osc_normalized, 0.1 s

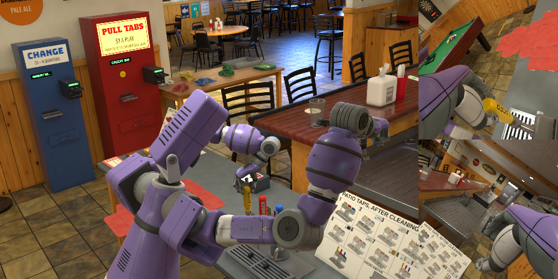R 452 -453 657, 35 7 -93, 92 12 36, 47, tips 15 16 125, 24 77 125, 6 77 125, -10 40 66. L 459 104 308, 0 -2 -100, 72 -69 1, 22, tips 16 -26 124, 24 -64 125, 6 -63 125, -10 -43 56. Base. Camera -504 -1070 1143, 52 77 -37, 80 -59 -8

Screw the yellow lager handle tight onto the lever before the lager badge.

[0.000, 0.000, 0.000, 0.000, 0.000, 0.000, 0.02, 0.000, 0.000, 0.000, 0.000, 0.000, 0.000, 0.000, 0.000, 0.000, 0.000, 0.000, 0.000, 0.000, 0.000, 0.000, 0.000, 0.000, 0.000, 0.67, 0.005, 0.150, 0.050, 0.012, -0.078, 0.024, 0.002, -0.058, 0.028, 0.000, 0.000, 0.000, 0.000, 0.000, 0.000]
